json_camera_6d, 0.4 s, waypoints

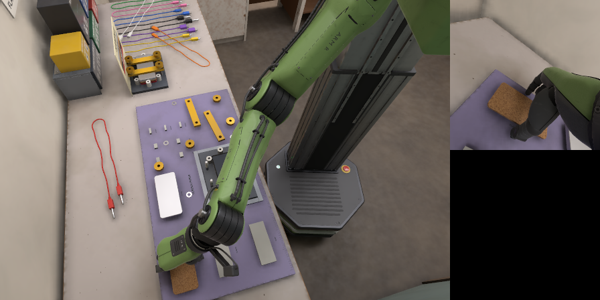R -106 271 654, -1 51 86, -96 22 -14, 48, tips 15 3 125, 15 90 125, 7 43 74, -10 40 66. Base. Camera 728, 1 -51 -86
{"arm": {"position": [-0.106, 0.271, 0.654], "rotation": [0.263, 0.832, -0.489, -0.965, 0.221, -0.142], "gripper": 0.048, "thumb": [0.015, 0.003, 0.125], "index": [0.015, 0.090, 0.125], "middle": [0.007, 0.043, 0.074], "ring": [-0.010, 0.040, 0.066]}, "base": [0.000, 0.000, 0.000]}

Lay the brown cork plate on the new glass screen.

{"arm": {"position": [-0.105, 0.270, 0.654], "rotation": [0.262, 0.831, -0.490, -0.965, 0.220, -0.143], "gripper": 0.042, "thumb": [0.015, 0.007, 0.125], "index": [0.015, 0.084, 0.125], "middle": [0.007, 0.043, 0.074], "ring": [-0.010, 0.040, 0.066]}, "base": [0.000, 0.000, 0.000]}
